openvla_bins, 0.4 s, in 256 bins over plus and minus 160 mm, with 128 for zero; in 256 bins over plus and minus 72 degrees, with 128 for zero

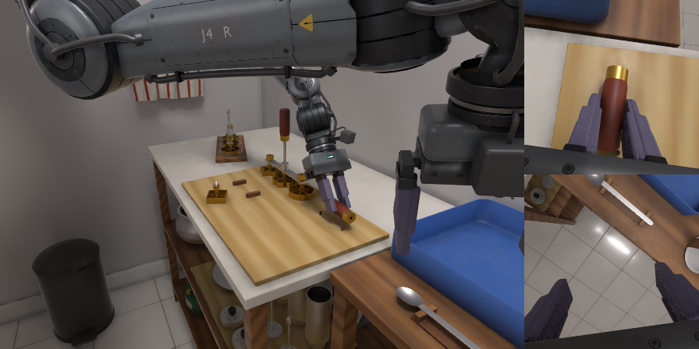R 184 60 312, 11 86 49, 96 4 -28, 94. L 170 69 773, 24 96 -17, -92 17 -35, 26. Base. Camera 417, -3 -92 -38

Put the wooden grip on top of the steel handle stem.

128 128 128 128 128 128 255 72 94 138 123 88 127 0 128 128 128
